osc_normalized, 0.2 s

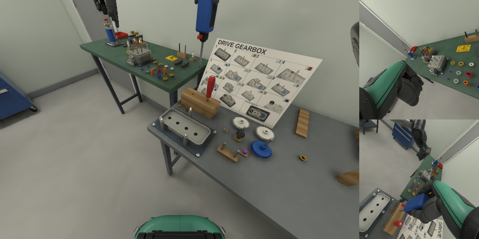R 621 -65 424, -1 0 -100, 60 80 -1, 35, tips 15 21 124, 21 71 125, 4 71 125, -13 71 121, -28 66 109. L 780 253 340, 18 12 -98, -96 -22 -20, 0, tips 21 -44 80, 17 -48 125, 6 -43 74, -10 -40 66, -22 -39 60. Base. Head 0 35. Camera 186 3 445, 66 0 -75, 0 -100 0

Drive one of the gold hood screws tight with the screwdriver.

[0.000, 0.000, 0.000, 0.000, 0.000, 0.000, 0.58, 0.000, 0.000, 0.000, 0.000, 0.000, 0.000, 0.000, 0.000, 0.000, 0.000, 0.000, 0.000, 0.000, 0.000, 0.000, 0.000, 0.000, 0.000, 0.000, 0.000, 0.000, 1.00, 0.000, 0.000, 0.000, 0.000, 0.000, 0.000, 0.000, 0.000, 0.000, 0.000, 0.000, 0.000, 0.000, 0.000, 0.000, -0.029, -0.087, -0.034, 0.000, 0.000]
